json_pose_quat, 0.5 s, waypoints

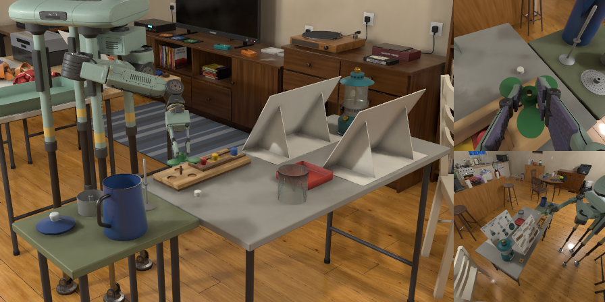R 563 -382 120, 37 -65 -66, -87 -49 -1, 26. Base. Camera 1321 -2276 920, -28 89 -37, 95 30 0
{"arm": {"position": [0.563, -0.382, 0.120], "rotation": [0.203, 0.785, -0.464, 0.356], "gripper": 0.026}, "base": [0.000, 0.000, 0.000]}

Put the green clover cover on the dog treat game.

{"arm": {"position": [0.551, -0.375, 0.098], "rotation": [0.208, 0.779, -0.475, 0.353], "gripper": 0.012}}
